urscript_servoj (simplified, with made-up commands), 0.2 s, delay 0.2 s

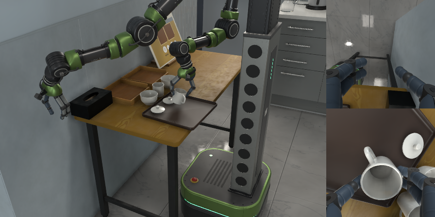R joints -68 4 86 14 -110 36, 229 162 78, 22 17 -96, 79 54 28, 57, tips 0 -37 145, 12 38 147, -12 37 146. L joints 53 44 40 35 -65 117, 520 714 171, -2 -4 -100, 100 -1 -2, 52, tips 0 36 145, 12 -33 146, -12 -33 146. Torso joints 725. Base. Camera -438 1542 826, 43 -77 -48, -88 -47 -3
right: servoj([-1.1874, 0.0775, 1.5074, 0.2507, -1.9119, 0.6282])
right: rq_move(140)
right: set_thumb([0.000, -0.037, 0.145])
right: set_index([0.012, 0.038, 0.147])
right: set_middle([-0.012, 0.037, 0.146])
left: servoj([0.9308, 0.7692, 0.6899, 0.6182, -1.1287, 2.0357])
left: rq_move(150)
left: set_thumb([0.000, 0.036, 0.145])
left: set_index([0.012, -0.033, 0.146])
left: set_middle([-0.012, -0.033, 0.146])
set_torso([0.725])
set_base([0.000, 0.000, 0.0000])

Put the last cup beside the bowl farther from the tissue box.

right: servoj([-1.1331, -0.0432, 1.6502, 0.0724, -1.9392, 0.2030])
right: rq_move(170)
right: set_thumb([0.000, -0.019, 0.141])
right: set_index([0.012, 0.024, 0.145])
right: set_middle([-0.012, 0.024, 0.144])
left: servoj([0.9308, 0.7697, 0.6883, 0.6184, -1.1277, 2.0349])
left: rq_move(149)
set_base([0.000, 0.000, 0.0002])
